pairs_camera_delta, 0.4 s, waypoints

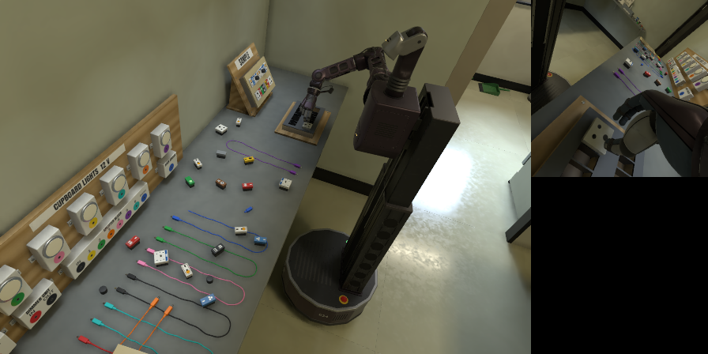R 211 -292 1661, -10 71 69, -39 61 -69, 29, tips 13 18 105, 20 60 105, 5 61 105, -8 34 56, -18 33 50. Base. Camera 1026, 10 -71 -70

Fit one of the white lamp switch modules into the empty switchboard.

position x=-87 y=-22 z=-12 rotation rx=-1.5 ry=+13.7 rz=+12.9 grip=+7 thumb thumb_x=+0 thumb_y=-4 thumb_z=+0 index index_x=+0 index_y=+4 index_z=+0 middle middle_x=+0 middle_y=+3 middle_z=+0 ring ring_x=-1 ring_y=+0 ring_z=+0 little little_x=+0 little_y=+0 little_z=+0 | base forward=+0 left=+0 turn_left=+0.0
